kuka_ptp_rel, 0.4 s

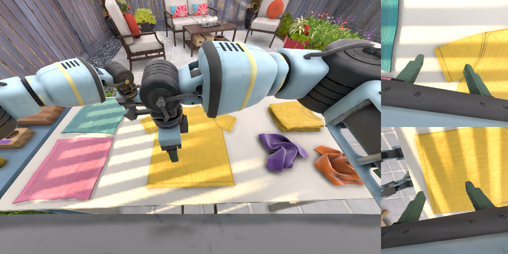R joints 125 6 -92 103 -84 87 -2, 394 52 955, 1 0 -100, 99 15 1, 79. L joints 117 35 -102 77 -95 71 45, 635 240 862, 17 0 -98, 2 -100 0, 78. Torso joints 402. Base. Head 0 52. Camera 191 0 1300, 62 0 -78, 0 -100 0

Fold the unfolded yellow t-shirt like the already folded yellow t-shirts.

R: PTP_REL {A1 -2.04, A2 -2.91, A3 -2.13, A4 -0.90, A5 -2.19, A6 -2.05, A7 18.18}
R: GRIP(73.0)
L: PTP_REL {A1 -0.58, A2 -0.15, A3 -0.20, A4 -0.33, A5 -0.13, A6 -0.41, A7 -0.08}
L: GRIP(73.9)
SET_torso({t1 2.3})
